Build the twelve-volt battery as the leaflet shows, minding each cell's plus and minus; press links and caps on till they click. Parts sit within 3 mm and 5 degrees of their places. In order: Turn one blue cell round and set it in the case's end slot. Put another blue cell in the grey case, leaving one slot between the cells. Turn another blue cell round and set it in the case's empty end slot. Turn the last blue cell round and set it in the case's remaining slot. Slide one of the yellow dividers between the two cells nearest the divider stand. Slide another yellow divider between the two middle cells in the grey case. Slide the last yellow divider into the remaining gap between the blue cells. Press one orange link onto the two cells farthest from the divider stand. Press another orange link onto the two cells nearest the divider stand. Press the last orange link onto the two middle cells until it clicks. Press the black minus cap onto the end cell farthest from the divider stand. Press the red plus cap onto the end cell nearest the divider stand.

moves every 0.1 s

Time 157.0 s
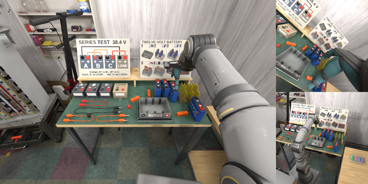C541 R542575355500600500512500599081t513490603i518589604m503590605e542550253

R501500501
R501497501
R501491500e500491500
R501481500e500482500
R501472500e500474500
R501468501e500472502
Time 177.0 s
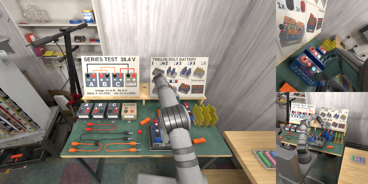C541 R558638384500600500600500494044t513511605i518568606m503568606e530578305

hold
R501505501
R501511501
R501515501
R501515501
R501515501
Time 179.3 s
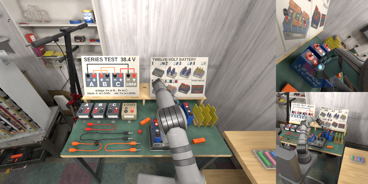C541 R558647385502600500600498495033t513517605i518560606m503564604e529581308

Rt502528491i499481494m500491498
R500506500i499480493
R500504500i499479493
R500500500m500494499
R500493500i500480494m500493499
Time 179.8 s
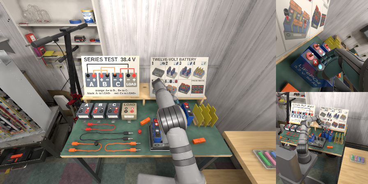C541 R558647384502600500600498495031t512518605i517560605m503561604e529581307

R500480499
R500463497
R500448489
R498441476501499500500
R496448461
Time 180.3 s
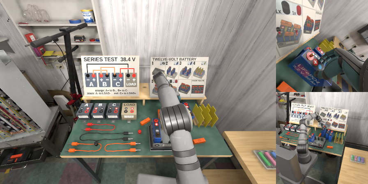C541 R557632380501600500600499495031t512517605i519560606m503561605e529575302

R495460449500498500500
R494475441
R494487437499497501500t504527491
R493494436
R493498437499497500500
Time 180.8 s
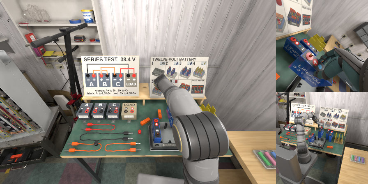C541 R554624356500600501600500498031t512517605i519560606m503561605e532557280

R494500443
R495503453
R496507466
R497512478
R499511488
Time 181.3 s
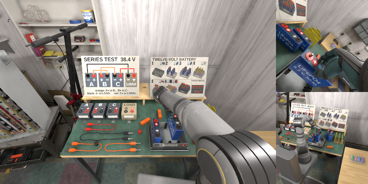C541 R552628340501600500600499500031t512518605i519560606m503561605e539551265

R500507494500500500500
hold
hold
hold
R503498500500502501500
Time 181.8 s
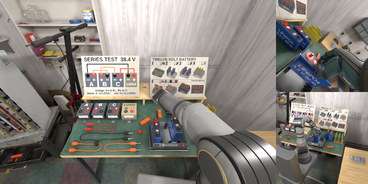C541 R552629339501600500600499500031t512518605i519560606m503561605e539551265

R506501500500505501500
R506505500
R504508500
R501510499
R501511499
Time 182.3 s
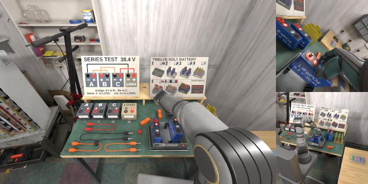C541 R553633338500600500600500496031t512518605i519560606m503561605e538552267

R500516500
R500520500
R500523500
R500522500
R500518500
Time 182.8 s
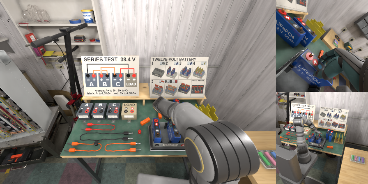C541 R553643339500600500600500496031t512518605i519560606m503561605e535553271

R500513500t505527491i498479493m501493498
R500506500
hold
hold
R501504500t503522494i499485496m500496499
R501503500t501508499i499495499m500499500
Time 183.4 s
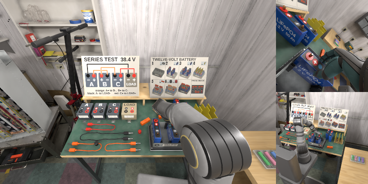C541 R553645339500600501600500496031t513517605i518559605m504561604e534554273

Rt500499500i500501500m500501500
R502502500t500499500i500502500m500502500
R502499500t500499500i500502500m500502500
R501494500t500499500i500502500m500503500
R501485500t501495500i500506500m500506501
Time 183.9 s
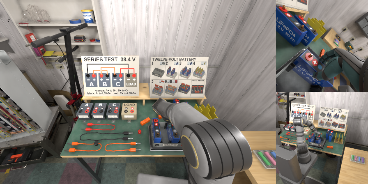C541 R553645339500600500600500496037t512513605i518562606m504564604e534554273

R502477502t501494500i500507500m500506501
R509472509t501496500
R518472519t500499500m500501500
R530480532499499500500
R538490542t500501500
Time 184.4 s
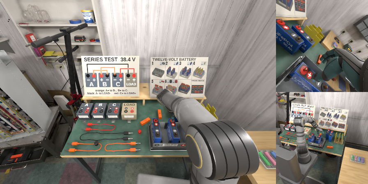C541 R559635346500600500600500496047t513509605i518568606m504568605e536553272

R543498547500498500500
R545500549500498500500
R546501549501497500500
R545501549
R542505547501498500500
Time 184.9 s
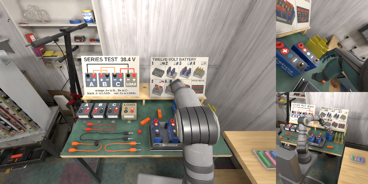C541 R577634365499600499600500499046t513510605i518568606m504568605e535561289

R538508542500498500500
R528513530
R517515518
R507512508
hold
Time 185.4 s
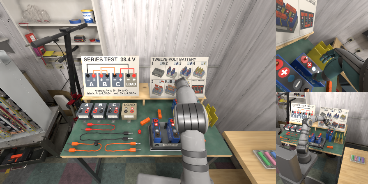C541 R586639375499600499600501500046t513510605i518568606m504568605e539571300

R501502501501500500500
hold
hold
hold
R501505500
R501511500501499500500
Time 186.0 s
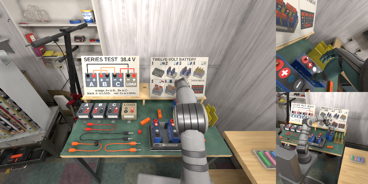C541 R586640376499600500600501500046t513510605i518568606m504568605e539571301

R501516500
R501517500
R501517499
R501515500
R500510500
